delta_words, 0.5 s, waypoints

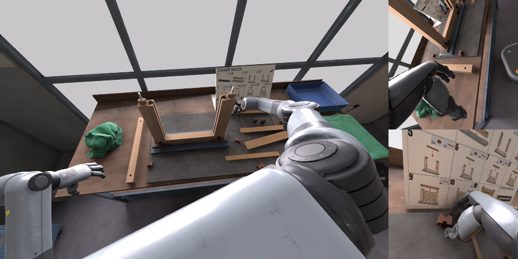R 286 709 653, -28 96 5, 41 7 91, 20, tips 17 21 123, 26 72 125, 6 43 75, -13 41 66. L -434 567 125, -22 97 -6, -59 -18 -78, 80, tips 17 1 123, 28 -94 125, 6 -95 125, -17 -95 121. Base. Head -24 55. Camera 743, 0 82 57, 100 0 0

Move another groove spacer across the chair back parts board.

R right 0 tipaway 0 close 8t500506500i500494500m500500499r500500499 L right 0 open 1t500500500i500500500m500500500r500500500 B500500500
